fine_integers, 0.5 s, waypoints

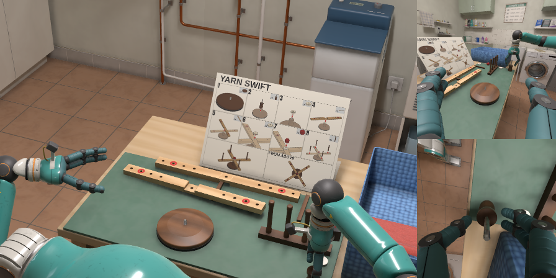R 449 -306 76, 0 1 -100, 98 22 0, 48, tips 0 -33 145, 12 32 146, -12 32 146. L 429 267 231, 43 -90 -7, -90 -43 0, 126, tips 0 75 145, 12 -74 147, -12 -74 147. Base. Camera -694 -413 1225, 78 27 -57, 34 -94 2
44909,-30574,7562,-19619,-24447,-18,4789,0,-3302,14531,1152,3197,14623,-1151,3197,14623,42870,26661,23100,15917,-10029,14826,12610,0,7515,14544,1151,-7409,14653,-1152,-7409,14653,0,0,0

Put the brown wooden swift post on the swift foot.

44949,-30562,5028,-19619,-24456,-45,4846,0,-3333,14536,1151,3232,14628,-1151,3232,14628,42865,26669,23112,15913,-10032,14829,12610,0,7515,14544,1151,-7409,14653,-1151,-7409,14653,-4,-16,1
